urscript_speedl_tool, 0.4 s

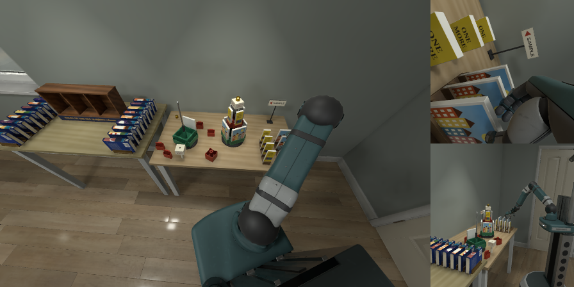R 498 714 595, 51 86 3, 7 -7 100, 27, tips 15 26 124, 21 68 125, 4 68 125. Base. Head -19 50. Camera 873, 0 77 64, 100 0 0

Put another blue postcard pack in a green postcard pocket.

speedl(in_tool([0.011, -0.002, 0.022, 0.00, 0.00, 0.00]), a=5)
rq_move(182)
set_thumb([0.000, 0.000, 0.000])
set_index([0.000, 0.000, 0.000])
set_middle([0.000, 0.000, 0.000])
set_base([0.000, 0.000, 0.000])
set_head([0.00, 0.00])
